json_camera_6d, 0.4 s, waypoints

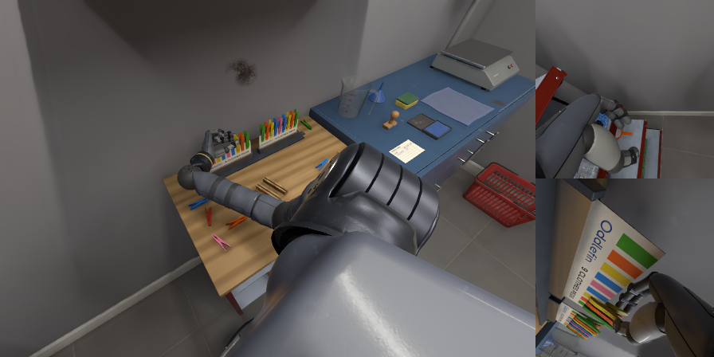R -119 -137 784, 82 -40 40, -56 -63 53, 13, tips 15 31 125, 24 59 125, 6 60 126, -10 43 56, -22 42 51. L -610 365 289, 0 62 79, 93 28 -22, 36, tips 15 -21 124, 24 -72 125, 6 -73 125, -10 -40 66, -21 -39 60. Base. Head -58 52. Camera 664, 0 -62 -79
{"right": {"position": [-0.119, -0.137, 0.784], "rotation": [-0.043, 0.664, 0.746, -0.564, -0.633, 0.531], "gripper": 0.013, "thumb": [0.015, 0.031, 0.125], "index": [0.024, 0.059, 0.125], "middle": [0.006, 0.060, 0.126], "ring": [-0.010, 0.043, 0.056], "little": [-0.022, 0.042, 0.051]}, "left": {"position": [-0.610, 0.365, 0.289], "rotation": [0.355, -0.736, 0.577, 0.935, 0.280, -0.218], "gripper": 0.036, "thumb": [0.015, -0.021, 0.124], "index": [0.024, -0.072, 0.125], "middle": [0.006, -0.073, 0.125], "ring": [-0.010, -0.040, 0.066], "little": [-0.021, -0.039, 0.060]}, "base": [0.000, 0.000, 0.000], "head": [-1.015, 0.903]}

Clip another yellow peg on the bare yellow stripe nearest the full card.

{"right": {"position": [-0.124, -0.137, 0.778], "rotation": [-0.042, 0.665, 0.746, -0.564, -0.632, 0.532], "gripper": 0.019, "thumb": [0.015, 0.028, 0.125], "index": [0.024, 0.062, 0.125], "middle": [0.006, 0.063, 0.126], "ring": [-0.010, 0.043, 0.056], "little": [-0.021, 0.041, 0.052]}, "left": {"position": [-0.610, 0.365, 0.289], "rotation": [0.355, -0.736, 0.577, 0.935, 0.280, -0.218], "gripper": 0.036, "thumb": [0.015, -0.021, 0.124], "index": [0.024, -0.072, 0.125], "middle": [0.006, -0.073, 0.125], "ring": [-0.010, -0.041, 0.066], "little": [-0.021, -0.040, 0.060]}, "base": [0.000, 0.000, 0.000], "head": [-1.015, 0.903]}
